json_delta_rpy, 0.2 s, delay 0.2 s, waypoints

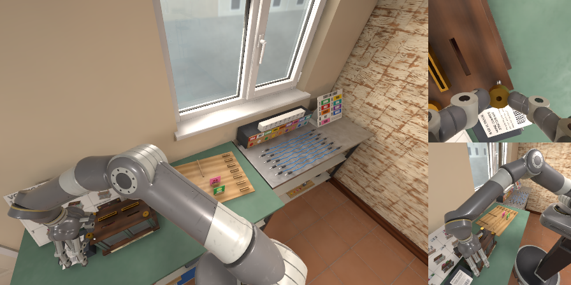R 325 620 212, 0 -3 -100, -100 9 0, 19, tips 0 -23 175, 30 95 176, 0 19 176, -30 95 176. Base. Camera 21 145 963, 71 -11 -70, -15 -99 0

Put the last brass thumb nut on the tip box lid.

{"arm": {"position": {"x": -0.1, "y": -0.6, "z": -4.3}, "rotation": {"roll": 0.5, "pitch": 0.0, "yaw": -0.6}, "grip": 0.03, "thumb": {"thumb_x": 0.0, "thumb_y": 20.7, "thumb_z": -9.0}, "index": {"index_x": 0.0, "index_y": 0.1, "index_z": -0.3}, "middle": {"middle_x": 0.0, "middle_y": -29.7, "middle_z": -13.6}, "ring": {"ring_x": 0.0, "ring_y": -0.3, "ring_z": 0.1}}, "base": {"forward": 0.1, "left": 0.0, "turn_left": -0.1}}
